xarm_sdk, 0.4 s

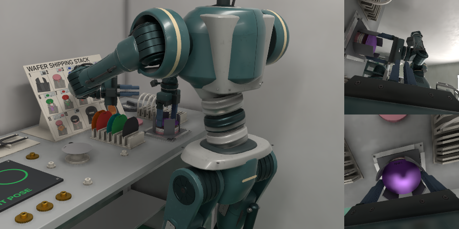R 390 -104 56, 5 1 -100, 35 -94 1, 99. L 461 -4 174, -57 -82 1, 1 0 100, 12. Base. Camera -782 848 533, 74 -61 -29, -63 -77 4
right.set_servo_cartesian([390.2, -103.6, 55.5, 179.4, -2.9, 20.7])
right.set_gripper_position(765)
left.set_servo_cartesian([460.7, -3.8, 173.7, 89.6, 0.1, -34.7])
left.set_gripper_position(93)
base.move(0.0, 0.0, 0.0)

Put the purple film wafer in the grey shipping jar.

right.set_servo_cartesian([390.2, -103.7, 45.1, 179.4, -3.1, 20.7])
right.set_gripper_position(743)
left.set_servo_cartesian([460.4, -3.9, 173.8, 89.6, 0.1, -34.6])
base.move(-0.1, 0.0, 0.0)
